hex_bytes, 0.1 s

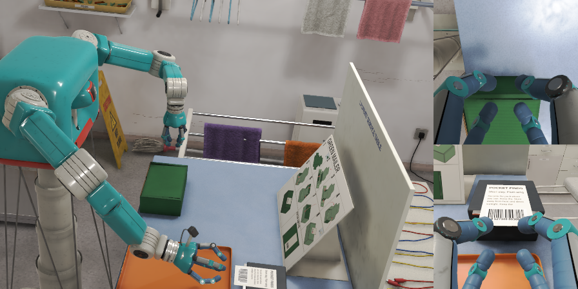R 95 995 1092, 96 26 -8, -24 67 -70, 38, tips 0 -26 123, 25 0 123, 0 26 123, -25 0 123. L -74 950 1688, 0 100 2, 74 -1 67, 30, tips 0 22 123, 22 0 123, 0 -21 123, -21 0 123. Base. Camera 1087, 4 49 87, 100 -9 0

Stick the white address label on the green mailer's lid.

7F8811860800800800B2A800800800800800800800800800800800800800800800800800800C3B800800800800800800800800800800800800800800800
